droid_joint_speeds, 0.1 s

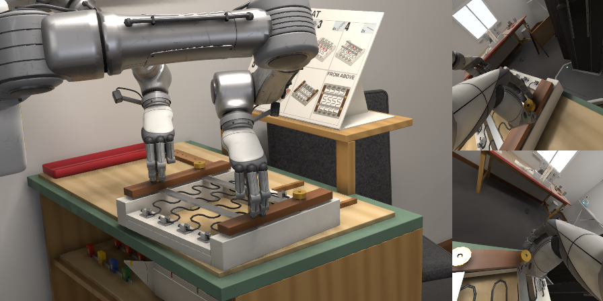R joints 85 41 -98 89 -87 101 0, 527 -187 109, 0 0 -100, -44 -90 0, 30, tips 15 27 134, 25 74 135, 7 74 135, -11 43 71. L joints 91 58 -106 114 131 -38 -72, 500 134 108, 0 -1 -100, 44 90 0, 30, tips 15 -28 134, 26 -74 135, 7 -74 135, -11 -43 71. Torso joints 751. Base. Camera -288 -1266 592, 55 79 -26, 81 -58 -5

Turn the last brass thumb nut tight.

[0.00, 0.00, 0.00, 0.00, 0.00, 0.00, 0.00, 0.74, 0.006, 0.020, 0.000, 0.000, -0.024, 0.000, 0.002, -0.028, 0.000, 0.000, 0.000, 0.000, 0.01, 0.01, 0.00, 0.03, -0.01, 0.01, 0.02, 0.73, 0.001, -0.020, -0.004, 0.000, 0.020, 0.000, -0.003, 0.012, 0.000, 0.000, 0.000, 0.000, 0.000, 0.000, 0.000, 0.00]
